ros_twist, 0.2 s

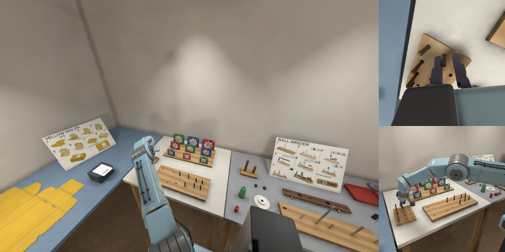R 569 -573 56, 19 -28 -94, -82 -57 0, 20. Base. Camera -29 99 817, 30 -82 -50, -94 -34 0

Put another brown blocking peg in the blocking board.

twist: {linear: {x: 0.000, y: 0.000, z: 0.000}, angular: {x: 0.00, y: 0.00, z: 0.02}}
gripper: {position: 0.020}
cmd_vel: {linear: {x: 0.000, y: 0.000}, angular: {z: 0.00}}
